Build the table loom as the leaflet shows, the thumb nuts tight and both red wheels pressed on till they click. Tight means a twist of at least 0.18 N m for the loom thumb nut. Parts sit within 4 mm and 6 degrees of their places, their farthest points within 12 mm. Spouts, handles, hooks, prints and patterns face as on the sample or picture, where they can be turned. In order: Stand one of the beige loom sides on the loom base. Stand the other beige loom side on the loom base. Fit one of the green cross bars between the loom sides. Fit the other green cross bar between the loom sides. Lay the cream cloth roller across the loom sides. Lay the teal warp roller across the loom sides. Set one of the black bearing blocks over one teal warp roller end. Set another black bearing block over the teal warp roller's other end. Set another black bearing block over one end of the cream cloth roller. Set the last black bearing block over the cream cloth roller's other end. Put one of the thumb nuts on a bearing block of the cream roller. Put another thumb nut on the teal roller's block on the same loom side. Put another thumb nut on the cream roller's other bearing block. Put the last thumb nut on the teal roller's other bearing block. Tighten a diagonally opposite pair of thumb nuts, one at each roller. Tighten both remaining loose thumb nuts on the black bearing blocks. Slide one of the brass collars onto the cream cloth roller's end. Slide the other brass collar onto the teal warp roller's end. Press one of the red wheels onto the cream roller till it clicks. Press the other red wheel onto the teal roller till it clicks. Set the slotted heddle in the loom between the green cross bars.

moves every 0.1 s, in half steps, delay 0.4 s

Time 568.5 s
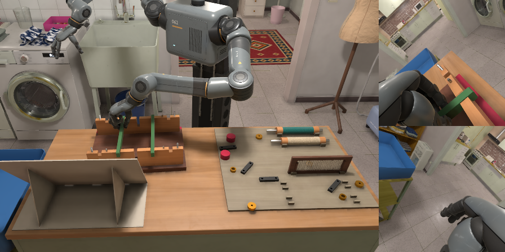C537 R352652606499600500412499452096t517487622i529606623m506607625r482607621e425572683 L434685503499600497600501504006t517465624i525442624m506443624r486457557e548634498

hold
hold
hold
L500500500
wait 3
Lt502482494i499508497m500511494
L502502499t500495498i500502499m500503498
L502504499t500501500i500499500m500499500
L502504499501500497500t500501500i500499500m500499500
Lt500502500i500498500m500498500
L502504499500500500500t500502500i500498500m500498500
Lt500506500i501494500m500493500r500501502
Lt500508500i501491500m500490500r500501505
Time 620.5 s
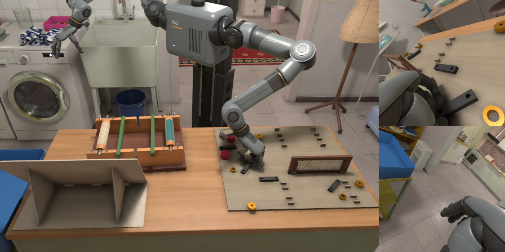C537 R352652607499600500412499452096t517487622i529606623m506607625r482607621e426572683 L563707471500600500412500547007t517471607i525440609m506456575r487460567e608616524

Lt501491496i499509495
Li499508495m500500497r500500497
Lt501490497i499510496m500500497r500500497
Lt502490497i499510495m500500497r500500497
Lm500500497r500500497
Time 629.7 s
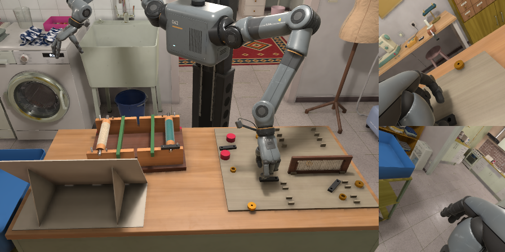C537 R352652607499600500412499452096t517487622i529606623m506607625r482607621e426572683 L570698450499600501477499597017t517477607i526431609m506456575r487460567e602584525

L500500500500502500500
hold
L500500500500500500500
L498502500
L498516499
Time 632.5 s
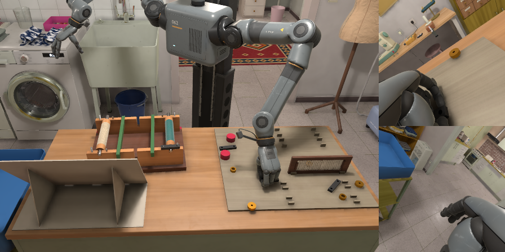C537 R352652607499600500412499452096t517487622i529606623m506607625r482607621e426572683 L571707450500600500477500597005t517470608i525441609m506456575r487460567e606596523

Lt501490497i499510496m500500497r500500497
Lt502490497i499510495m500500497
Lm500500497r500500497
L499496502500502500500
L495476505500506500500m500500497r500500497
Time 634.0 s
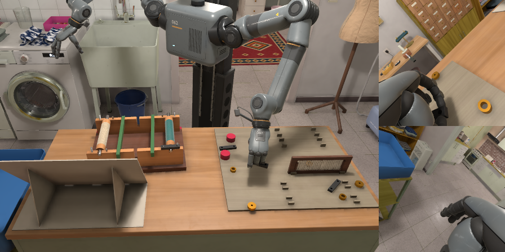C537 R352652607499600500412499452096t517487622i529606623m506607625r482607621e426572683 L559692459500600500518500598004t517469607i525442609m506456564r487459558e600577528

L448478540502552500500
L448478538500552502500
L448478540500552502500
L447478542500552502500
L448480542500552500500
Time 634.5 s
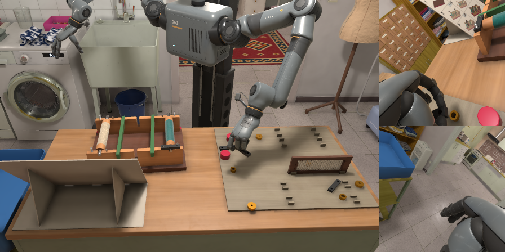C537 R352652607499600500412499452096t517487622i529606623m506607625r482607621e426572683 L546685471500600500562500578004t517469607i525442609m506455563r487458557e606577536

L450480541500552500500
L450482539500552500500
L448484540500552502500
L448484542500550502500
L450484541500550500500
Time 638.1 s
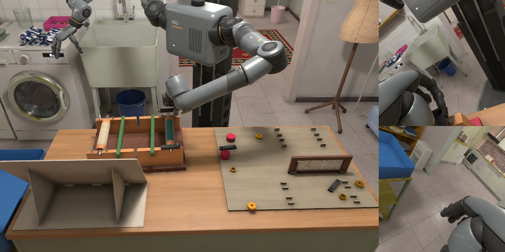C537 R352652607499600500412499452096t517487622i529606623m506607625r482607621e426572683 L487678520500600509533509406004t517469607i525442609m506455563r486457557e573607497

L500510500
L500508500
L500510500
L500510502
L500510502
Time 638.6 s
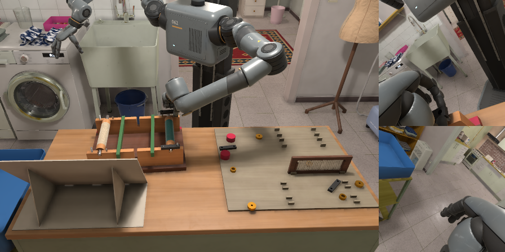C537 R352652607499600500412499452096t517487622i529606623m506607625r482607621e426572683 L487680520500600510533509406004t517469607i525442609m506455563r486457557e572608497

L502510500
L502510500
L500508500
L500508500
L502508500
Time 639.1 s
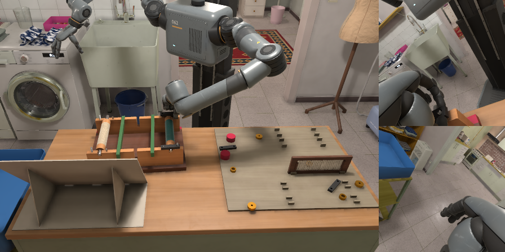C537 R352652607499600500412499452096t517487622i529606623m506607625r482607621e426572683 L487683520500600510532509406004t517469607i525442609m506455563r486457557e572609497

L500500500
hold
hold
hold
hold
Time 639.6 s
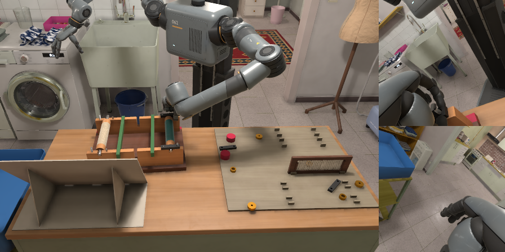C537 R352652607499600500412499452096t517487622i529606623m506607625r482607621e426572683 L487685520499600510532509406004t517469607i525442609m506455563r486457557e571610497

hold
Lt502492498i499509495
L502500500t501497499i500504498
Lt500501500i500499500
hold
Lt500502500i500498500
Lt500503500i500498500
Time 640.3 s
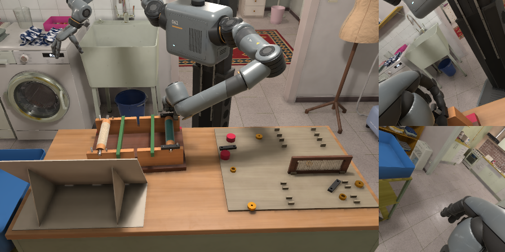C537 R352652607499600500412499452096t517487622i529606623m506607625r482607621e426572683 L487685520500600510532509406004t517469607i525442609m506455563r486457557e571610497

Lt500506501i500495499m500500501
Lt500508502i501491500m500501505r500501504
Lt500504500m500500506r500501505
Lt500501500m500500506r500501505
Lm500500506r500501505
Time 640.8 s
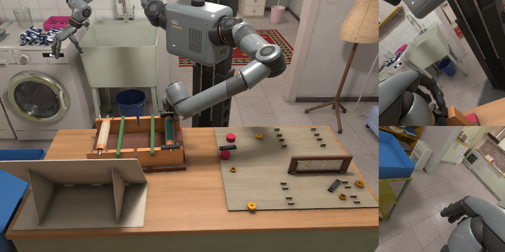C537 R352652607499600500412499452096t517487622i529606623m506607625r482607621e426572683 L487685520500600510532509406009t517472607i525439609m506455563r486457557e572609497

L500498500m500500505r500501505
L500496500m500501504r500501504
L500496500
L500494500
L500480500m500500501
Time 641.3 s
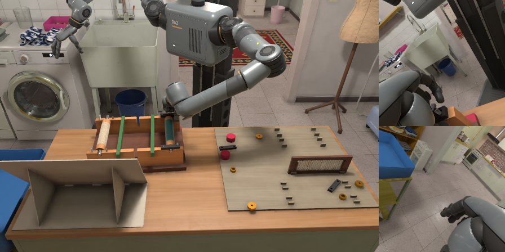C537 R352652607499600500412499452096t517487622i529606623m506607625r482607621e426572683 L487685520500600510532509406017t517477608i526431609m506456571r487459563e572609497

L500462500
L500434500
L500410500
L500404500
L500414502
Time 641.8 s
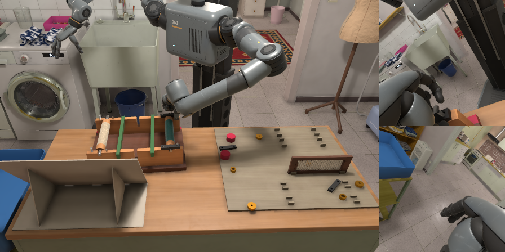C537 R352652607499600500412499452096t517487622i529606623m506607625r482607621e426572683 L487681520499600510533509406017t517477608i526431609m506456575r487460566e572608497

L500434502
L500456500
L500476498
hold
hold
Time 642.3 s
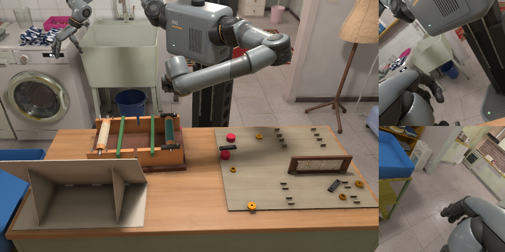C537 R352652607499600500412499452096t517487622i529606623m506607625r482607621e426572683 L487658520499600509533509406017t517477608i526431609m506456575r487460566e575600499

hold
hold
L495500503501500504500
L485502506502502510500
L473502509504502516500e495502497
L462496512506500523500e493502498
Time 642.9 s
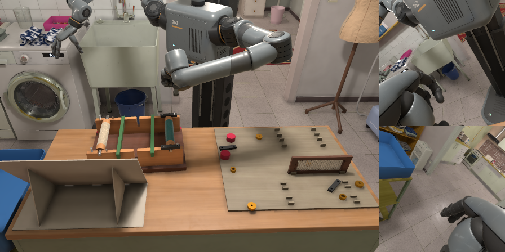C537 R352652607499600500412499452096t517487622i529606623m506607625r482607621e426572683 L487654520500600510533509406017t517477608i526431609m506456575r487460566e576598499

L450486514507496529500e500506498
L438476515507492535500e495512497
L429468513506490542500e495514497
L421462507507486546500e495514497
L418456500506480548500e500514498
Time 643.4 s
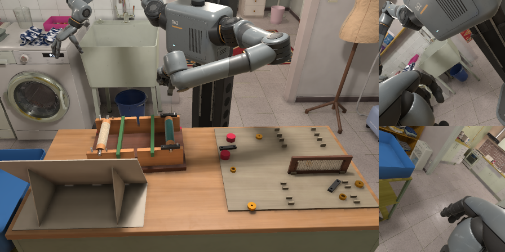C537 R352652607499600500412499452096t517487622i529606623m506607625r482607621e426572683 L479653522485598513530517406017t517477608i526431609m506456575r487460566e575599499

L415448490504474549500e501516498
L417444479504470549500e497524497
L421448464501464545500e499526496
L430454449497456540500e501528498
L441462436496450532500e502526500
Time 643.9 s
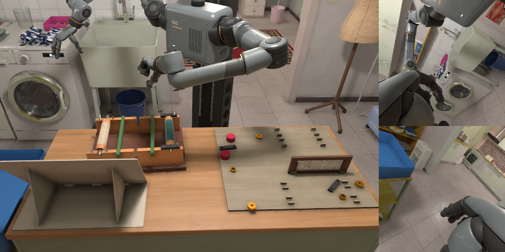C537 R352652607499600500412499452096t517487622i529606623m506607625r482607621e426572683 L456643524446583513532535412017t517477608i526431609m506456575r487460566e573602498

L455474425495448522500e500526502
L469476417497444513500e502526500
L488474410501442506500e505530503
L507484412505442497500e509524504
L521494419512444489500e503528503
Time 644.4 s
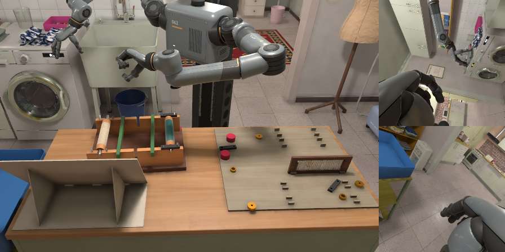C537 R352652607499600500412499452096t517487622i529606623m506607625r482607621e426572683 L436630510421559485549548427017t517477608i526431609m506456575r487460566e572608497

L527500427528442487500e500530502
L532506437541442490500e496534501
L537508443548442492500e490534500
L544514454549444490500e488532501
L551520465547446490500e490532502
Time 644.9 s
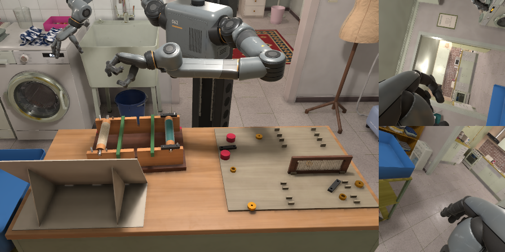C537 R352652607499600500412499452096t517487622i529606623m506607625r482607621e426572683 L436626486440563452580549465017t517477608i526431609m506456575r487460566e573614497

L557524473543450489500e493530504
L559524481540454488500e493528504
L557522490538458486500e495524503
L555522497534462487500e495522503
L554520501530468488500e497520505
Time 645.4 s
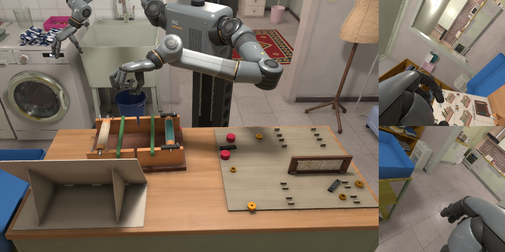C537 R352652607499600500412499452096t517487622i529606623m506607625r482607621e426572683 L449631473471588462585542531017t517477608i526431609m506456575r487460566e571623498

L550518504528472487500e499518504
L543514506524476488500e497514503
L536510505518480489500e497514503
L528508505515484492500e497512503
L519506503511488493500e498506500
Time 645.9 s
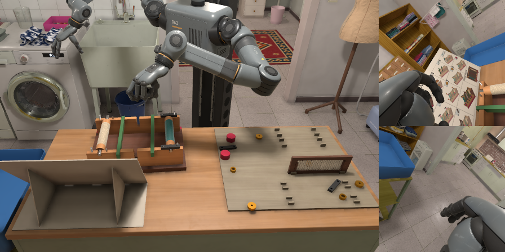C537 R352652607499600500412499452096t517487622i529606623m506607625r482607621e426572683 L465637472491599486571517568017t517477608i526431609m506456575r487460566e570630499

L513504501e498502500
L506502500501498498500
hold
hold
L519500501500488500500t500499500i500501500
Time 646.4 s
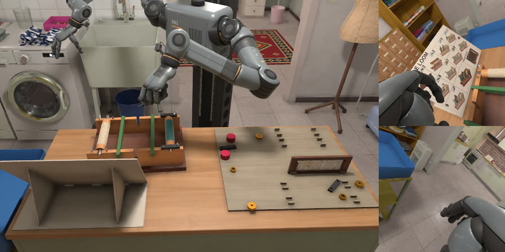C537 R352652607499600500412499452096t517487622i529606623m506607625r482607621e426572683 L473640474500600499560501580017t517477608i526431609m506456575r487460566e570633500

L542506504500476500500t501498499i500502499m500500499
L567528506500466500500t500499500i500501500m500500499
L587550509500456500500m500499500
L594562514500452500500m500500501
L593568518502454500500
L592570521502456500500
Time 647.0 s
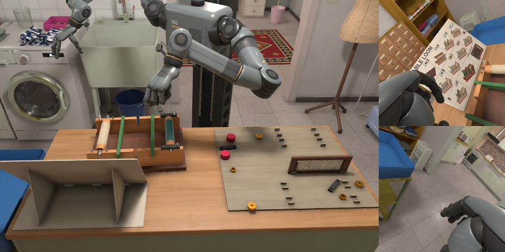C537 R352652607500600500412499452096t517487622i529606623m506607625r482607621e426572683 L478641475500600500553500585016t517476608i526431609m506456575r487460566e573633501

L586570522500458498500e549550566
L575562521500464498500e506614583
L565554521501470498500e475640599
L563554521501472498500e469618609
L570562524501468498500e481590622
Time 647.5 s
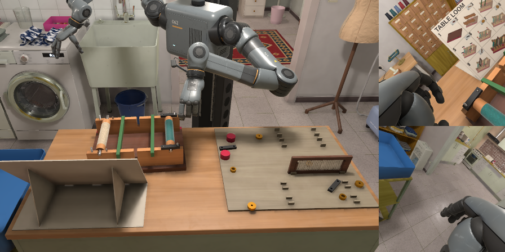C537 R352652607499600500412499452096t517487622i529606623m506607625r482607621e426572683 L503657479499600500513500599015t517476608i526432609m506456575r487460566e592638514

L578572530501464498500e501562628
L582578533500464498500e524526620
L580580534500466498500
L569580530500472498500
L556576525500478498500
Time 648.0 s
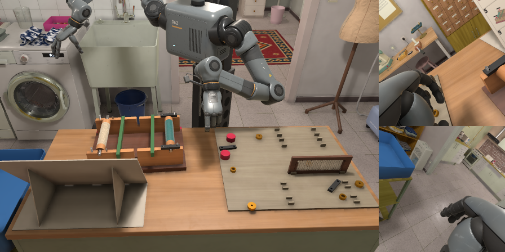C537 R352652607499600500412499452096t517487622i529606623m506607625r482607621e426572683 L522673485499600501482499598015t517476608i526432609m506456575r487460566e590668542

L535560516500486498500
L516542508500492500500
L505522503
L500508500
hold
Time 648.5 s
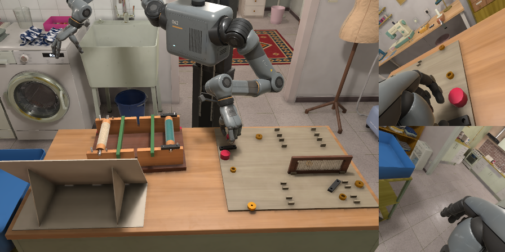C537 R352652607499600500412499452096t517487622i529606623m506607625r482607621e426572683 L542694493500600500455500589015t517476608i526432609m506456575r487460566e598669571

hold
L500514498501500498500
L500528498e503498495
L500530498
L501524498
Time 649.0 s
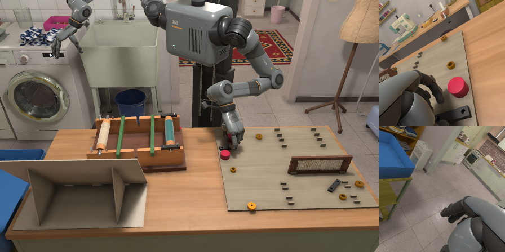C537 R352652607499600500412499452096t517487622i529606623m506607625r482607621e426572683 L544700494500600500452500588015t517476608i526432609m506456575r487460566e599668575

L500516500
L500510500
L500506500
hold
hold
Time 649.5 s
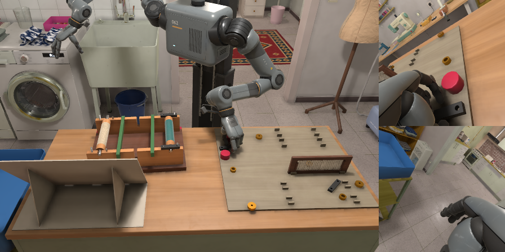C537 R352652607499600500412499452096t517487622i529606623m506607625r482607621e426572683 L544706494501600501452500588015t517476608i526432609m506456575r487460566e599668575

Lt500497500i500502500
Lt500495500i499505500
hold
Li499504500
Li499504500
Lt500499500i499504500
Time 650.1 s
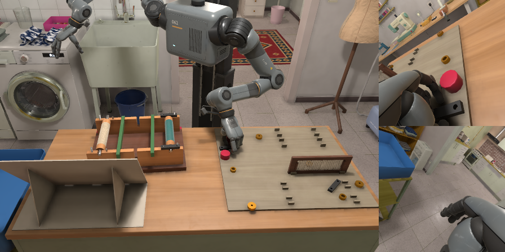C537 R352652607499600500412499452096t517487622i529606623m506607625r482607621e426572683 L544707494500600500452500588014t517475607i526433609m506456575r487460566e599668575

Lt500498501i499504501
Lt500497501i500504501
Lt500501500i500499500
Lt501497499i500503498m500500498r500500499
Lt501493497i499506496m500500497r500500497
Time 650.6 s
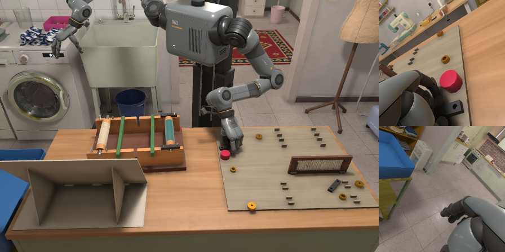C537 R352652607499600500412499452096t517487622i529606623m506607625r482607621e426572683 L544707494500600500452500588007t517471607i525440608m506456575r487460566e599668575

Lt501490496i499509495
Lm500500497r500500497
Lt501491497i499510496m500500497r500500497
Lm500500497
Lm500500497r500500497
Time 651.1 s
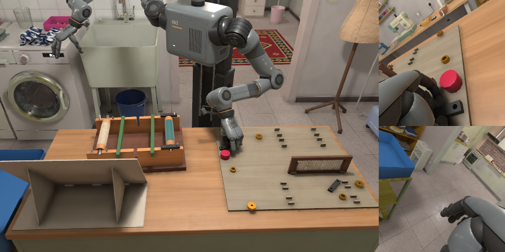C537 R352652607499600500412499452096t517487622i529606623m506607625r482607621e426572683 L544707494500600500452500588004t517469607i525441608m506456573r487460565e599668575

Lt502491497i499510495m500500497r500500497
L500500502
L496484501m500500497r500499498
L485466498500502500500
L454454489498506500500
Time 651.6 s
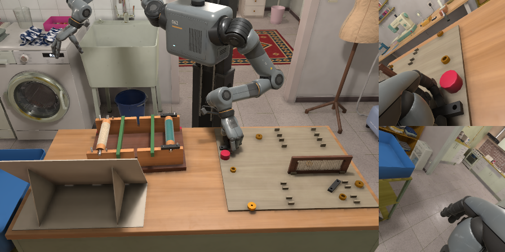C537 R352652607499600500412499452096t517487622i529606623m506607625r482607621e426572683 L544707494500600500452500588003t516468606i525441609m506456569r487460560e599668575

L425456481498510499500m500499498r500499499
L404472478498512499500e445530421
L399494482498514500500
L417518488498512500500
L439538495498508500500
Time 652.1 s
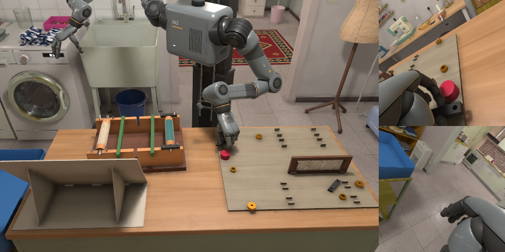C537 R352652607499600500412499452096t517487622i529606623m506607625r482607621e426572683 L537699492500600500454501589003t516468607i525442609m506456566r487459558e596670571

L464544497498506500500
L485538499
L498522500
L502508500
hold
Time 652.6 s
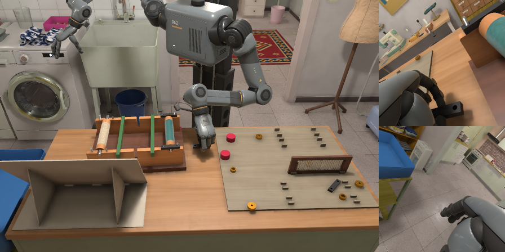C537 R352652607499600500412499452096t517487622i529606623m506607625r482607621e426572683 L515703488501600497464503593004t516468607i525442609m506455564r487458557e582677556

hold
hold
L500500500496500501500
L500500500494500501500
L500500502494500501500
L500500502494500501500
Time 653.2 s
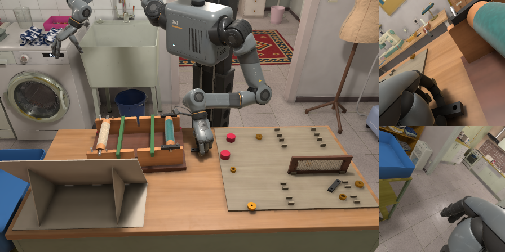C537 R352652607499600500412499452096t517487622i529606623m506607625r482607621e426572683 L514707488501600497464503593004t516468607i525442609m506455564r487458557e582677556

L500502502492500502500
L500502500492500502500
L500502500
L500504500
L500506500
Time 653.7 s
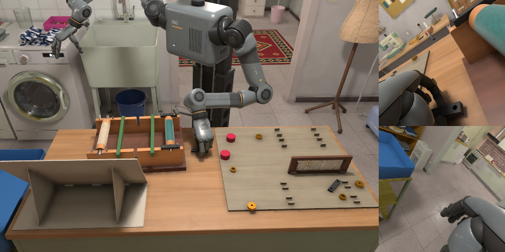C537 R352652607499600500412499452096t517487622i529606623m506607625r482607621e426572683 L514707488500600492464507593004t516468607i525442609m506455564r487458557e583676557

L500508500
L500508500e505498495
L500506500
L502504500t503491497i499510493m500500499r500499499
hold
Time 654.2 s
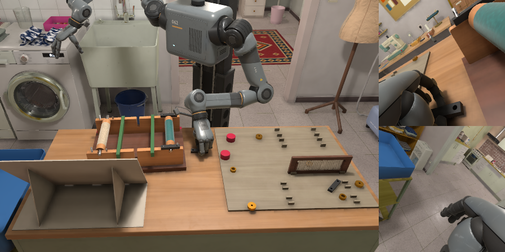C537 R352652607499600500412499452096t517487622i529606623m506607625r482607621e426572683 L514708488499599489464510593004t516468607i525442609m506455564r487458557e584676558

L500500500
hold
hold
hold
hold
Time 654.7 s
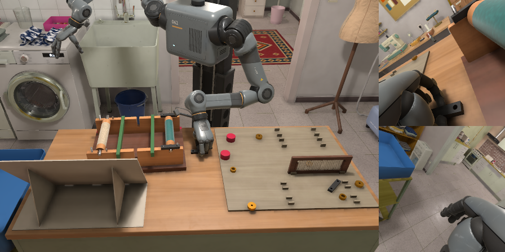C537 R352652607499600500412499452096t517487622i529606623m506607625r482607621e426572683 L514709488499599489464510593004t517468606i525442609m506455563r486457556e585676558

hold
Lt502495498i500506496
Lt500499500i500501500
Lt500501500i500499500
Lt500502500i500499500
Lt500503500i500498499
Lt500503500i500498499
Lt500508502i501491500m500501503r500501503
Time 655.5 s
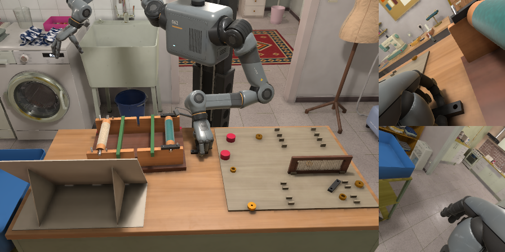C537 R352652607499600500412499452096t517487622i529606623m506607625r482607621e426572683 L514709488499599489464510593004t517469607i525442609m506455563r486457556e585676558

Lt500509502m500501507r500502506
L500500500t500509502m500501508r500503506
Lt500507501m500501507r500502507
L500502500m500500505
L500500500
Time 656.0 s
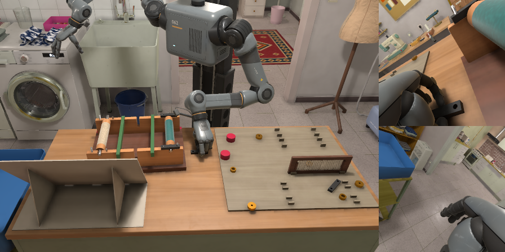C537 R352652607499600500412499452096t517487622i529606623m506607625r482607621e426572683 L514709488499599489464510593010t517472606i525437608m506455564r486457557e585676558

Lt501503501m500499502r500500502
L500498500t501501500
L502488500m500500501
L504470499502504500500t500498500
L512462497506512499500t499496500
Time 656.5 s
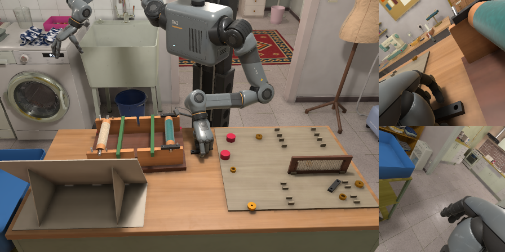C537 R352652607499600500412499452096t517487622i529606623m506607625r482607621e426572683 L514708488499599490464509593021t517481608i526431609m506456574r487460566e585676558

L526468498512522497500t499496500
L531484499514526497500
L525502500512520499500t500498500
L515510501506512500500
L506508500
